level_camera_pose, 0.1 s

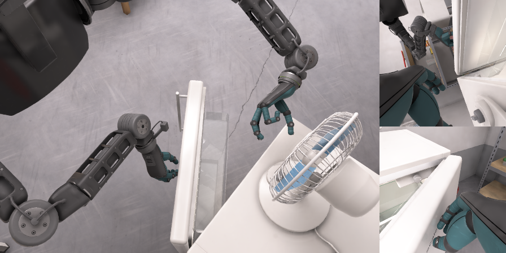R -58 1018 309, 49 85 18, -1 21 -98, 16, tips 16 29 125, 21 60 125, 4 60 125, -12 60 122. L 235 837 355, 15 34 -93, 99 2 16, 73, tips 15 -2 124, 24 -90 125, 7 -91 125, -10 -40 66. Camera 1810, -1 91 41, 100 1 0
R485754327549585518499521402016t500500500i500500500m500500500r500500500 L559709339515534407599502516073t500500500i500500500m500500500r500500500

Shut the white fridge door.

R495754327551585514507513401011t499504499i500499500m500499501 L559709339515534407599501516073t500501500i500499500
